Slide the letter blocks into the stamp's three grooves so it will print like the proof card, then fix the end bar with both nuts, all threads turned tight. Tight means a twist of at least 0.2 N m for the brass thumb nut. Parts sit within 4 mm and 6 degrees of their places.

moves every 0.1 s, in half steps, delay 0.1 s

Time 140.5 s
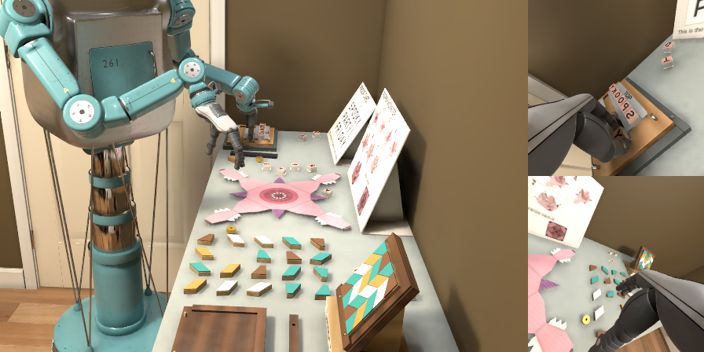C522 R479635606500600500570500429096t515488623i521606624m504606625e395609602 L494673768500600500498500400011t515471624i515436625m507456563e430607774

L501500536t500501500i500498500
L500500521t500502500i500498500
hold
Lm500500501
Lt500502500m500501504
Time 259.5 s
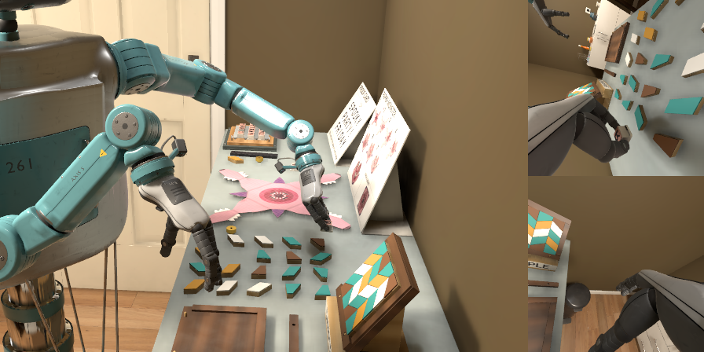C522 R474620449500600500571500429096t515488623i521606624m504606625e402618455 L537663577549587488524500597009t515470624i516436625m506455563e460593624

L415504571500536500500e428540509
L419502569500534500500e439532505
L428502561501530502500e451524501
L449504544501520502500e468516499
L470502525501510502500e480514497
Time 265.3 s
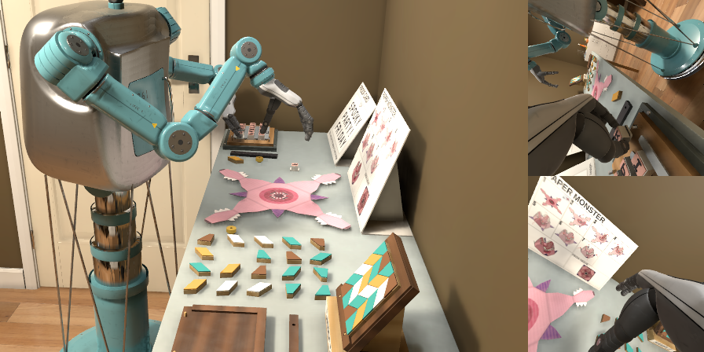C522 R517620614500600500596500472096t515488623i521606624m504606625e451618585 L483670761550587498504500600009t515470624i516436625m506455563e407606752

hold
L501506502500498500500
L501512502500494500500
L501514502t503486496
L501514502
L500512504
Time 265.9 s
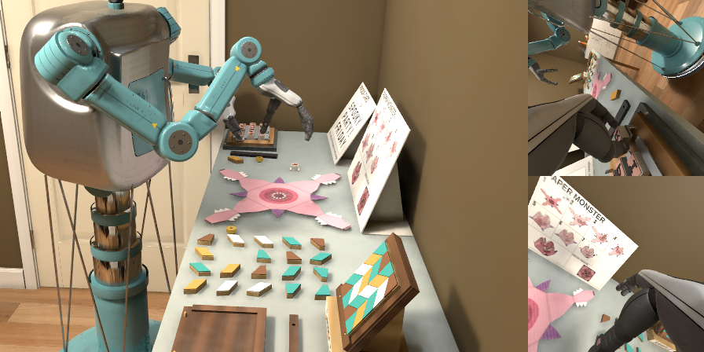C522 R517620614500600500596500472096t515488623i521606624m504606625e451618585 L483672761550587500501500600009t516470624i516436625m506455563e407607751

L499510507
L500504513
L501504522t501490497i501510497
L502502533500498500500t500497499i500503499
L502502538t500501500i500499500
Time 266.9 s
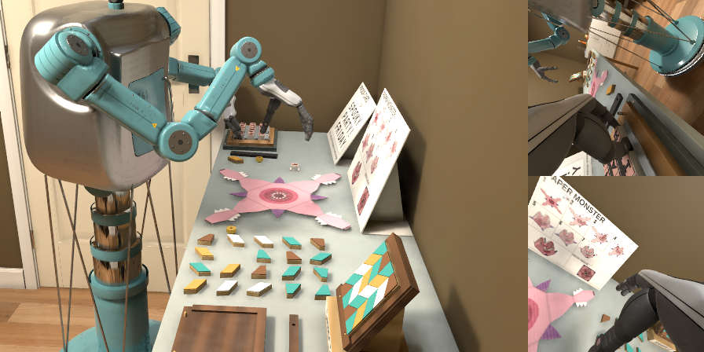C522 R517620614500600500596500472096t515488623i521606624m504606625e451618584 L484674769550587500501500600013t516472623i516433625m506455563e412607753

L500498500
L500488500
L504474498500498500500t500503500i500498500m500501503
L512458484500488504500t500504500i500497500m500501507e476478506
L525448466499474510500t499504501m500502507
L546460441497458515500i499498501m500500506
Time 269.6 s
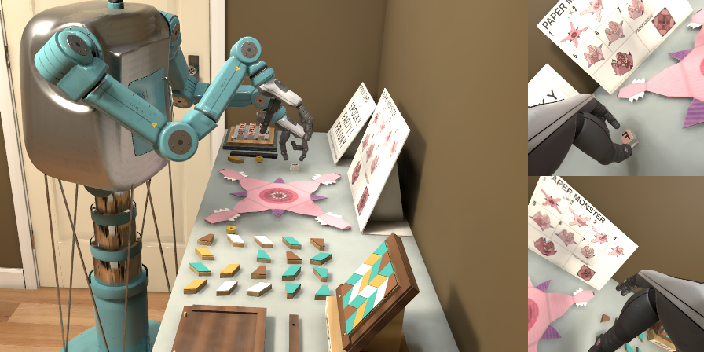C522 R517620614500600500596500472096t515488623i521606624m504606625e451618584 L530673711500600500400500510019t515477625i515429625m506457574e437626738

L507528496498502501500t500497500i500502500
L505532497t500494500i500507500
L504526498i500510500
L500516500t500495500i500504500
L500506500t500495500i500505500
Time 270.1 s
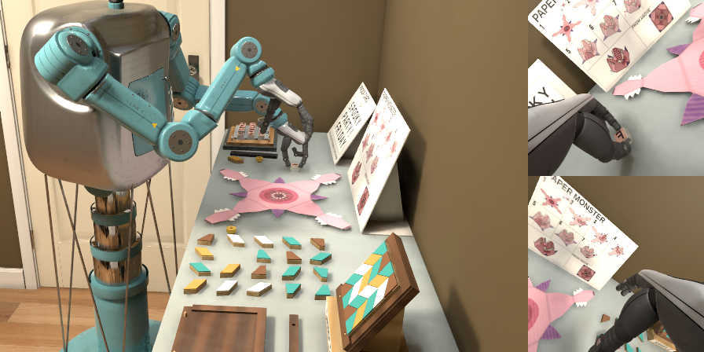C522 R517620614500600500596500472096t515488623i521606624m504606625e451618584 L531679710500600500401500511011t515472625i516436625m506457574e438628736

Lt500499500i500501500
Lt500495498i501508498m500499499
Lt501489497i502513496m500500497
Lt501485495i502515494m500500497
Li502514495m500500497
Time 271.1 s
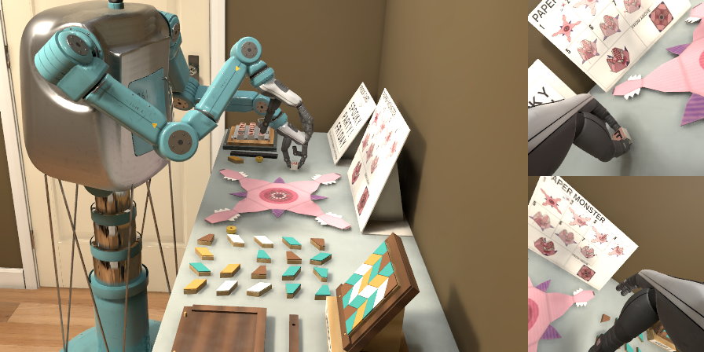C522 R517620614500600500596500472096t515488623i521606624m504606625e451618584 L531676710500600500401500511007t515470624i515439625m506456567e438627736

L492430511500498500500
L470436532m500500497
L447456558500498500500
L432478573500498500500e422472533
L428494577m500499499
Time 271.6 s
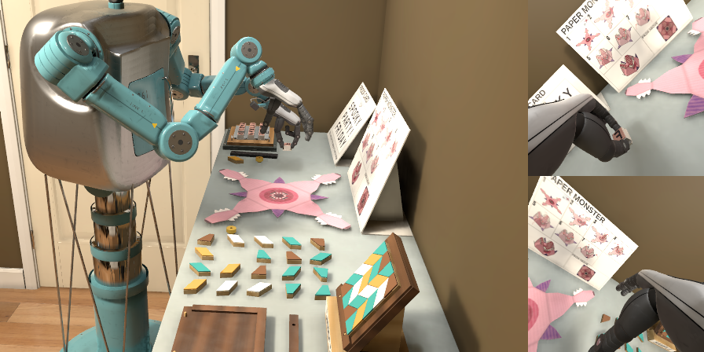C522 R517620614500600500596500472096t515488623i521606624m504606625e451618585 L521663721501600500400501509007t515470624i515439625m507456564e428620745

L426502578501496502500
L429500579
L427500580
L427502580500498500500
L427502580500496500500
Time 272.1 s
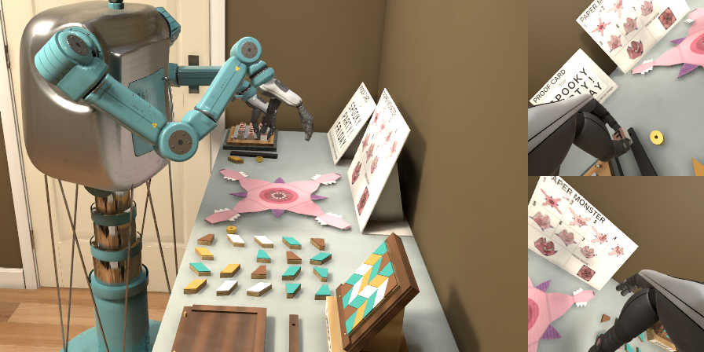C522 R517620614500600500596500472096t515488623i521606624m504606625e451618585 L501663742500600500400500507008t515470624i515439625m507455563e406612748

L426502578
L430512576499498503500e447476490
L438522567499498503500e462504475
L458528545500498500500e479518473
L478530523
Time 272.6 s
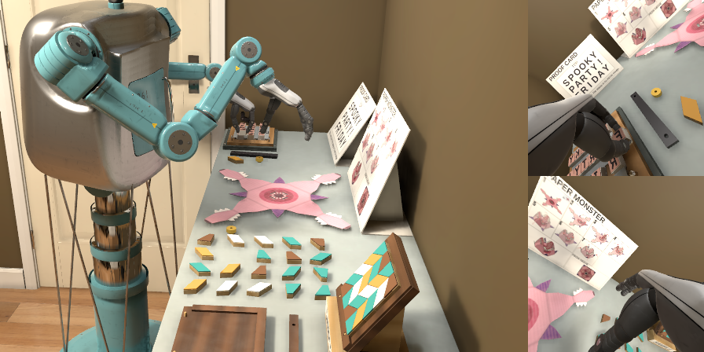C522 R517620614500600500596500472096t515488623i521606624m504606625e451618584 L485667760500600499400500505008t515470624i515439625m507455563e393609743

L493520508
L499510503
L498504501501498502500
hold
hold
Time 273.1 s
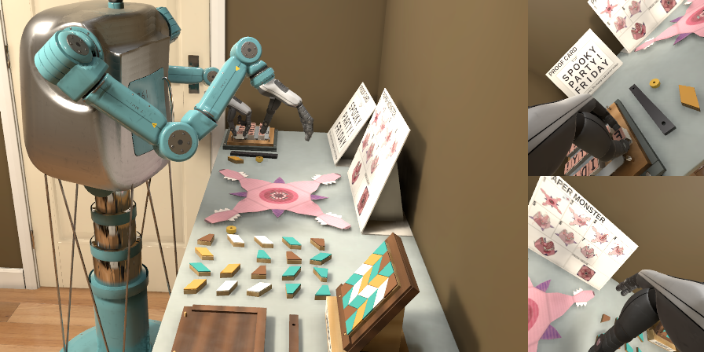C522 R517620614500600500596500472096t515488623i521606624m504606625e451618584 L484670761500600500400500504008t515470624i515439625m507455563e393610743

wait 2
L502506499
L503512501
L501514502
L501512502
L500510504
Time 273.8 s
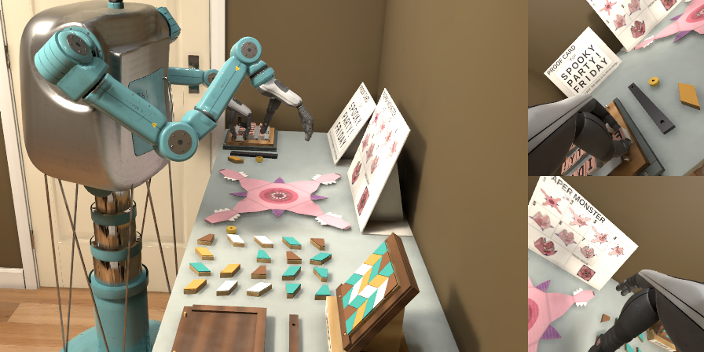C522 R517620614500600500596500472096t515488623i521606624m504606625e451618584 L484672761499600500400500504008t515470624i515439625m507455563e394611742

L501508506
L500504509
L501502511t501488497i502511497
L500502509t500496499i500504499
Lt500501500i500499500
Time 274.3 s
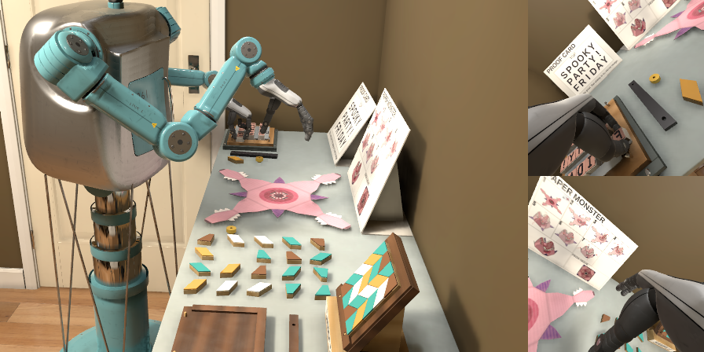C522 R517620614500600500596500472096t515488623i521606624m504606625e451618584 L484673763500600500400500504008t515470624i516438625m507455563e395611743

L498500501t500502500
Lt500502500i500499500
Lt500503500i500499500
Lt500505500i500497499
Lt500506500
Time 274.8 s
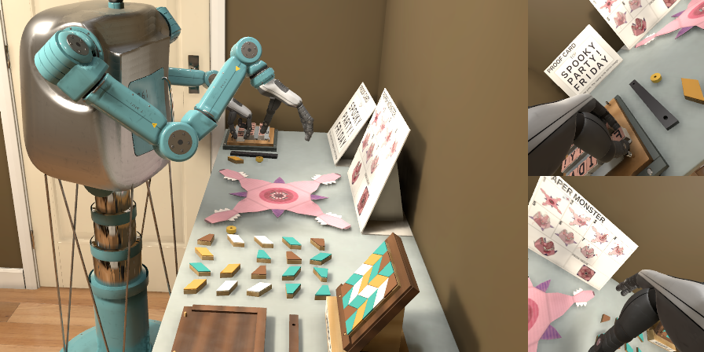C522 R517620614500600500596500472096t515488623i521606624m504606625e451618584 L484673763500600500400500504010t515471624i515435625m507455563e395611743

Lt500507501i500498500
hold
Lt500507501
L498490501i500501500
L497480499500496500500t500508501i500501500
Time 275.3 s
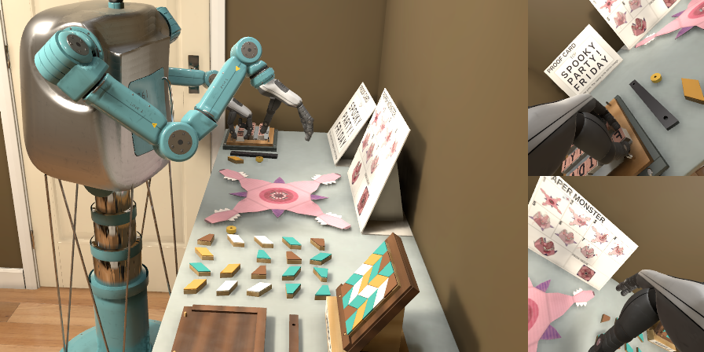C522 R517620614500600500596500472096t515488623i521606624m504606625e451618584 L484673763500600500400500504014t515473624i515433625m507455563e395611743

L498476492500476500500i501500500
L499478485500454500500i500499500
L500486479500430500500t500501500e486558437
L499494478499414498500t500497500i499498500m500501505e505586411
L501498477501406497500t500496500m500502507
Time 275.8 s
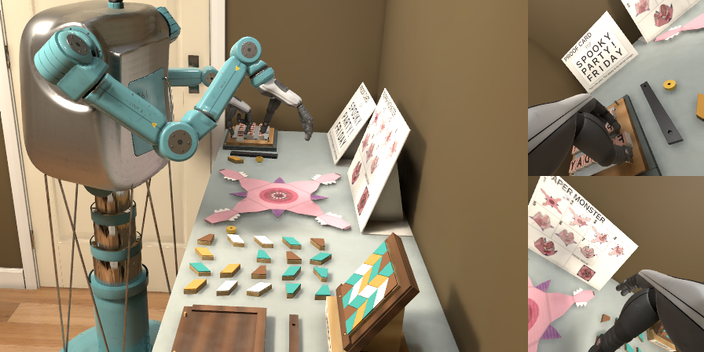C522 R517620614500600500596500472096t515488623i521606624m504606625e451618584 L484668760500600499406499466021t515480624i515433625m507455563e392621731

L501500477500406500500m500501508e541578416
L500500475501406502500i500499501m500500502e549550456
L498502476501406502500m500500502e554534482
L500504479501408502500m500500502e567534480
L501510481501416502500e575538466
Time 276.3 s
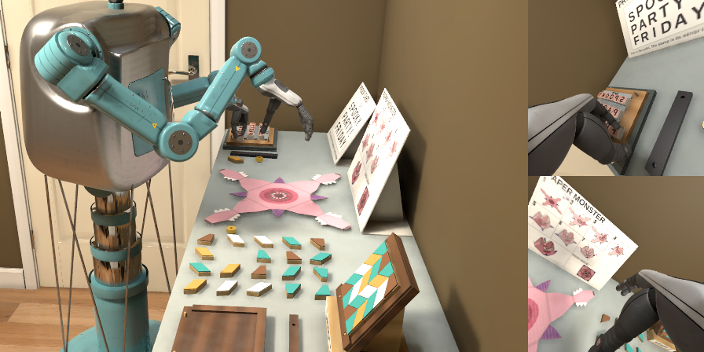C522 R517620614500600500596500472096t515488623i521606624m504606625e451618585 L483668754501600499465500407018t515476624i515430626m507457571e405635718

L501522497501446502500m500500502
L501530515m500499502
L501522522
L501508522500500500500
L501500518
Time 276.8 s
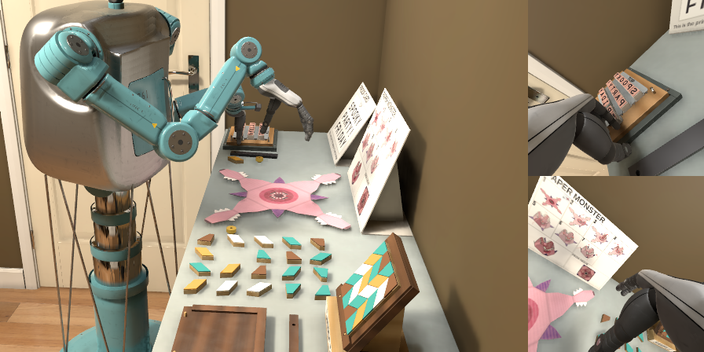C522 R517620614500600500596500472096t515488623i521606624m504606625e451618584 L484673756501600500496500400018t515476624i515430626m507457574e412638715

L501500515
L501500511
hold
hold
Li500499499
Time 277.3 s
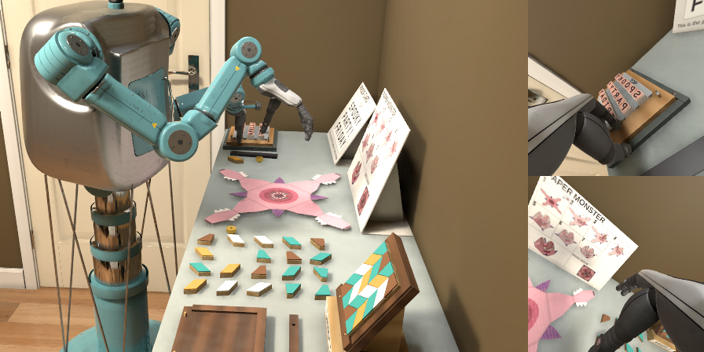C522 R517620614500600500596500472096t515488623i521606624m504606625e451618584 L484673759501600500496500400017t515476624i515431625m507456574e412638716

hold
L500498500
L500480500i500498500
L500462500
L500456500
L500462500
L500476500i500500501
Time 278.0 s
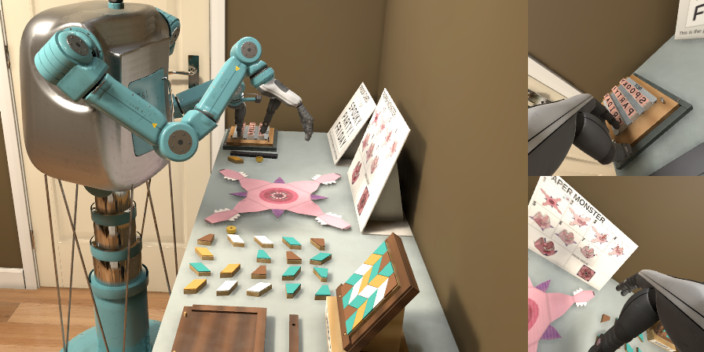C522 R517620614500600500596500472096t515488623i521606624m504606625e451618585 L484665759501600500496500400018t515476624i515430625m507456574e414637718

hold
Li500501500
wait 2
Lt500504501i500495502m499500505
Lt500515502i500483502m499497521
Lt500527500i503474500m498475542
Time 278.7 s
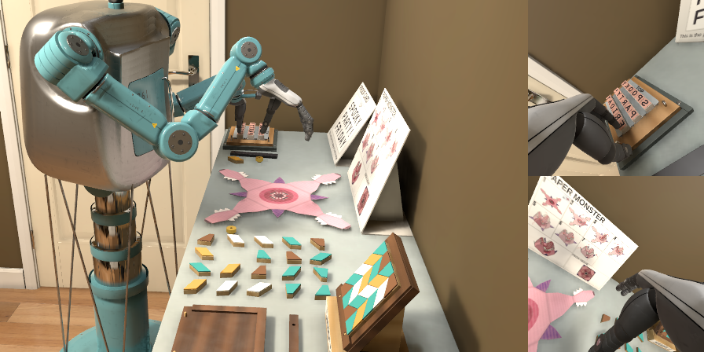C522 R517620614500600500596500472096t515488623i521606624m504606625e451618584 L484663759501600500496500400026t515481626i515423627m506457582e414637718

Lt500530498i507472498m499452545
Lt500522496i508482497m500442527
Lt500511498i505490498m502464508
Lm502481499
Lt500501500
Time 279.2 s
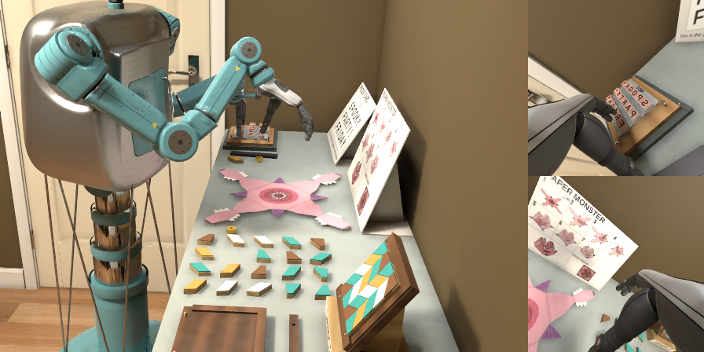C522 R517620614500600500596500472096t515488623i521606624m504606625e451618584 L484663759501600500496500400096t515511623i523394624m506398625e414637718

hold
hold
Re513488470
Re528474442
Re533464430
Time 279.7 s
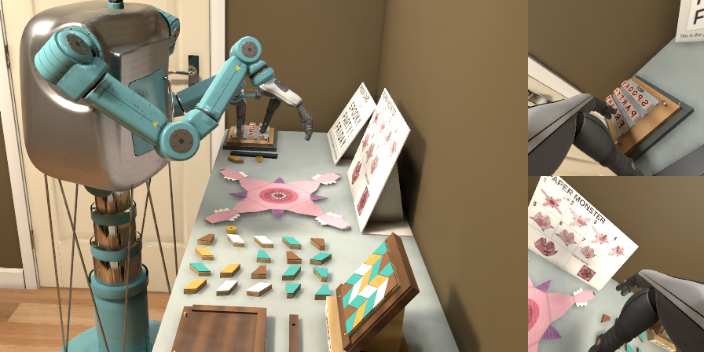C522 R517620614500600500596500472096t515488623i521606624m504606625e454615579 L484663759501600500496500400096t515512623i523394624m507394625e414637718

Re532458433
Re529450436
Re528444442
Re525438446
Re524432451
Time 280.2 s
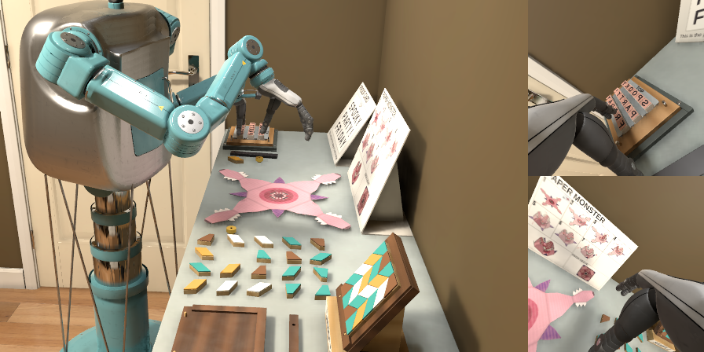C522 R517620614500600499596500472096t515488623i521606624m504606625e461602563 L484663759501600500496500400096t515512623i523394624m507394625e414637718

Re522428456
Re519424463
Re515418469
Re512414475
R498498496e507426480 L508500494t500495501i501505501m500506500
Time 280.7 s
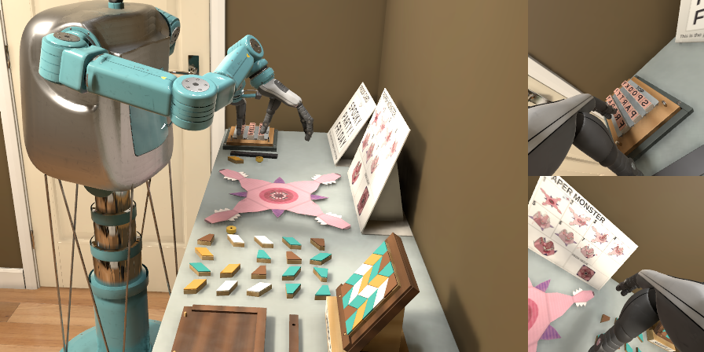C522 R517620614500600500596500472096t515488623i521606624m504606625e466581553 L484663759501600500496500400096t515512623i523394624m507394625e414637718

R494498489e501454481 L525502482500502500500t500490501i501510501m500511500e519502506
R488500477e494480472 L546502468500506500500t500487501i500512500m500513500
R479500461e486494457 L567502455500508500500t500488501i500512500m500513500
R469500446e478502446 L579502444500508500500i500512500m500513500
R461500432e468504431 L586502440500508500500i500513500m500512500
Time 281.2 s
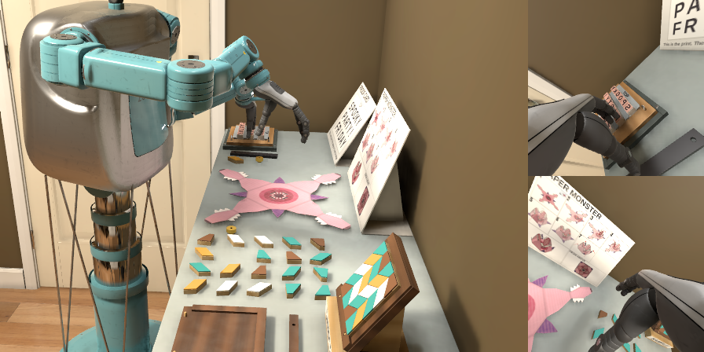C522 R513620606500600500596500472096t515488623i521606624m504606625e464575544 L497664749500600500491500400069t515496626i524412625m506412625e425639718

R453500421e458502422 L582512442500508500500t500498498i500512500m500512500
R448500412e447502415 L574532447500506500500t500493499i500512500m500512500
R445500407e437498412 L556544461500506500500t500491499i500505500m500505500
R445500407e429496414 L531542477t500489500i500505500m500505500
R447500410e423496421 L511532492t500488500
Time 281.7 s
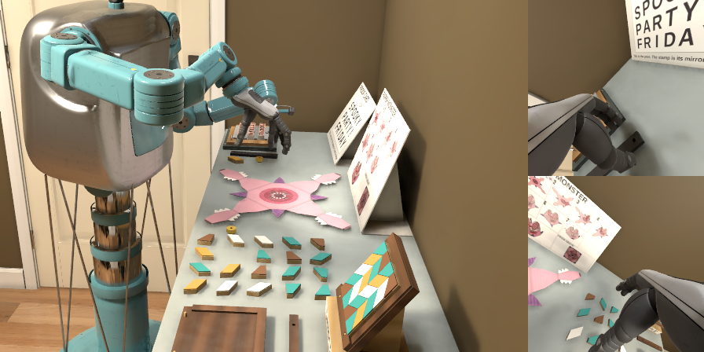C522 R499620583500600500596500472096t515488623i521606624m504606625e448575521 L514672738500600500486500401046t515487624i524426625m506426625e438640713

R450500416 L502518499499502498500t500498500i500502500m500502500
R457500423 L500506500t500495499i500505499m500504499
R463500436 Lt500497500i500501500m500500501
R472500452 Lt500496500i500501500m500501500
R480500467 Lt501491499i499503500m500503499
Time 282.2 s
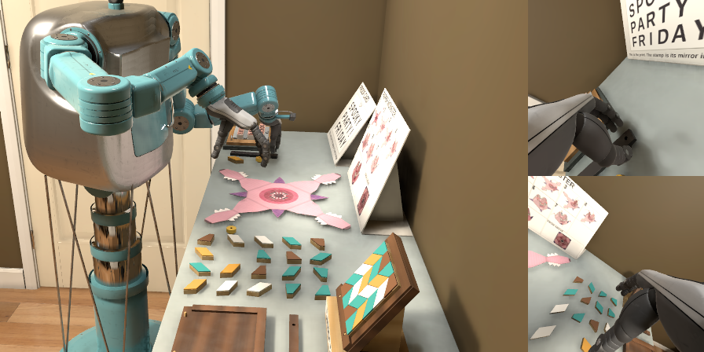C522 R488620565500600500596500472096t515488623i521606624m504606625e429575507 L514674737500600500485500401034t515479624i524430625m506429625e438640712

R490500481 Lt500499500i500499500m500500499
Li500498500m500498500
Lm500497501
hold
hold
L500516504
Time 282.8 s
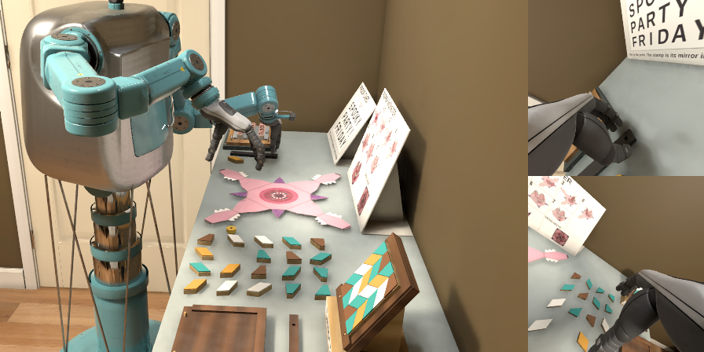C522 R487620562500600500596500472096t515488623i521606624m504606625e426574505 L514674737500600500485500401034t515478624i524429625m506428625e438640713

L499530507t500497500i500502500m500503500
L499532507t500495500i500504500m500505500
L499526503500498500500m500505500
L500516500t500496500i500504500m500505500
Lt500496500i500504500m500505500
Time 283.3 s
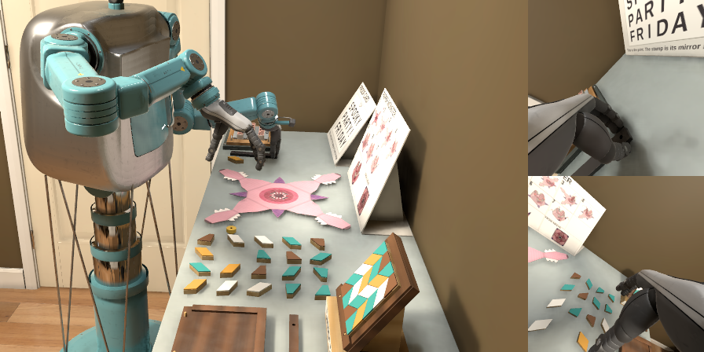C522 R487620562500600500596500472096t515488623i521606624m504606625e426574506 L514680739500600500486500401025t515473624i524433625m506433625e437641712

Li500504500m500505500
Lt500501500i500504500m500500499
Li500504500m500499500
Lt501493499i500502500m500504499
Lt502480495i499507498m499510497
Lt503468488i498513495m499515494
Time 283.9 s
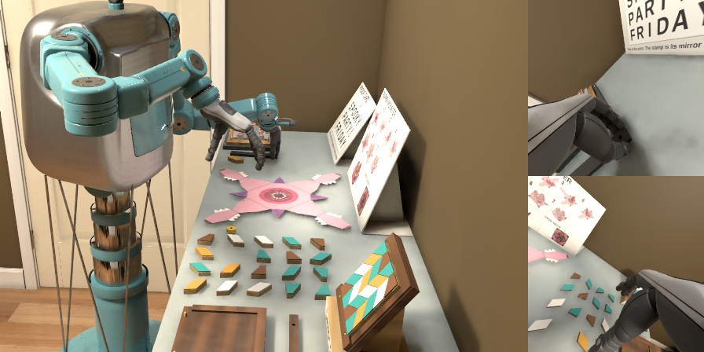C522 R487620562500600500596500472096t515488623i521606624m504606625e426574506 L514680739500600500486500401021t515473624i524437626m506437625e437641712

Lt504467486i498515494m499516493
Lt504467486i497516494m499517493
L498500501
L498490501
L500476500500502500500
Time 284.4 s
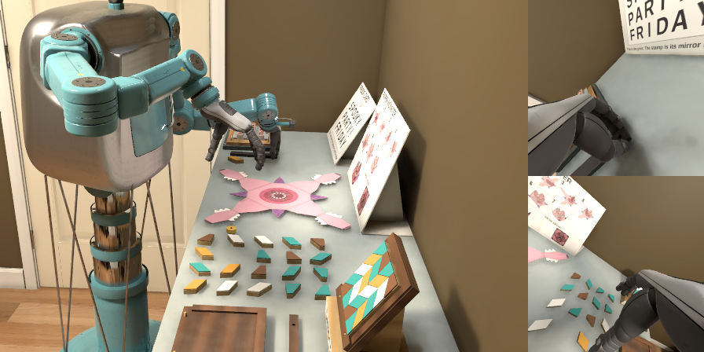C522 R487620562500600500596500472096t515488623i521606624m504606625e426574506 L514680739500600500486500401018t515470624i523437625m505438625e437641712

L502460499500508500500
L500454500500516500500
L498458501501532502500
L498464501501546502500
L499468503500552500500e461480550
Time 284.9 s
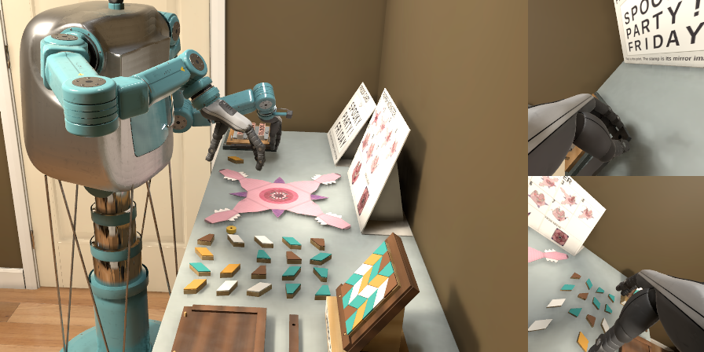C522 R487620562500600500596500472096t515488623i521606624m504606625e426574506 L514670739500600500469500405018t515470624i523437625m505438626e433639718

L497468504498554501500
L492470506498554501500
L484474509500554500500t502468487m500517492
L479478511500554500500
L476484515500556500500
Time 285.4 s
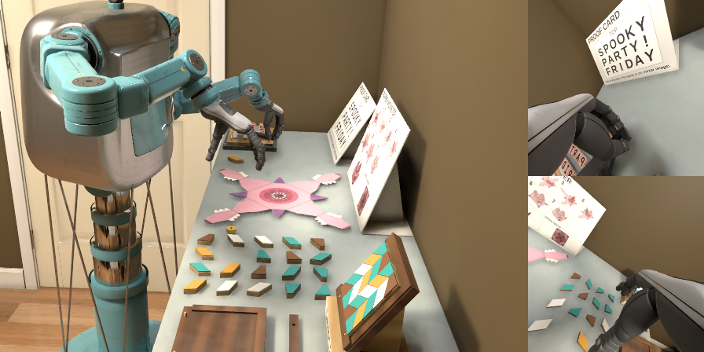C522 R487620562500600500596500472096t515488623i521606624m504606625e426574506 L511663740500600501427500431018t515470624i523437625m505438626e421632731

L475490516497556499500
L473494517497554499500
L473498517500554500500
L473500517500554500500
L473500517500554500500
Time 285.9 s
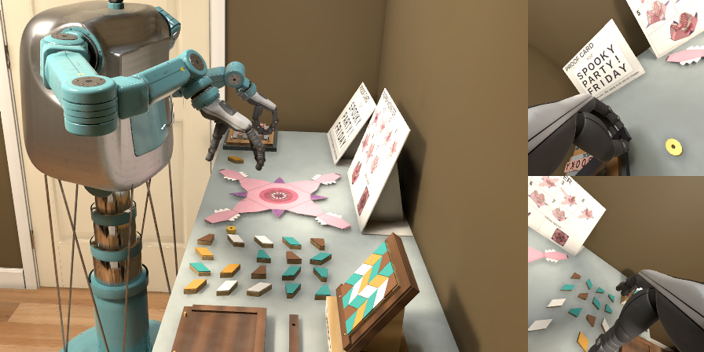C522 R487620562500600500596500472096t515488623i521606624m504606625e426574506 L504661744500600500403500476018t515470624i523437625m505438626e408619743

L471500518500554500500
L471500518500554500500
L473500517498554501500
L472500515498554501500
L472500515500554500500
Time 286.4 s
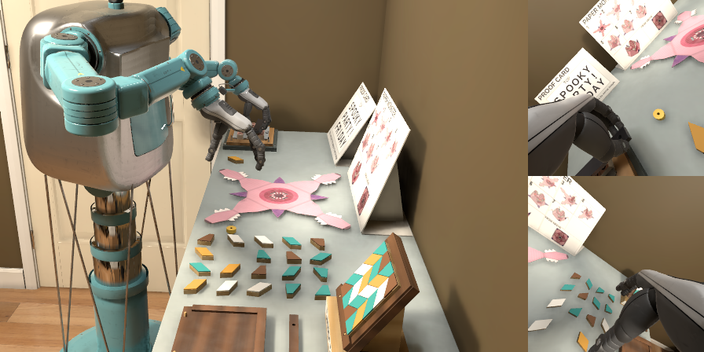C522 R487620562500600500596500472096t515488623i521606624m504606625e426574506 L497661749500600500403500525018t515470624i523437625m505438626e404605751

L473500517500556500500
L473500517500556500500
L473500517500556500500
L472500515500556500500
L473500517500554500500
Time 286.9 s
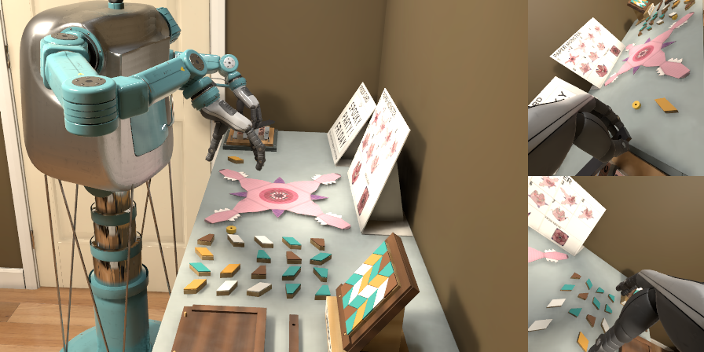C522 R487620563500600500596500472096t515488623i521606624m504606625e426574506 L490661753500600500427500569018t515470624i523437625m505438626e407601755

L473500517500554500500
L473500517501556502500
L473502517501556502500
L473502517501554502500t501468487i499516494m500517491
L475504516500552500500e527480513
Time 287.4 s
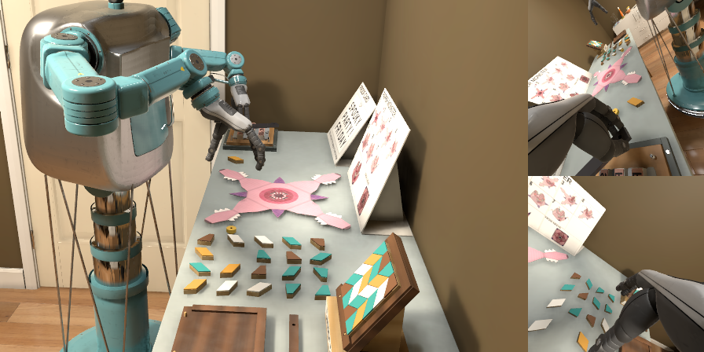C522 R487620563500600500596500472096t515488623i521606624m504606625e426574506 L482661758500600500469500595018t515470624i523437625m505438626e415599758

L478504514500546500500e525480512
L481506510501538502500
L484508509501524502500
L488510507500512500500
L493506504502504499500t505468487i497514495m499519491
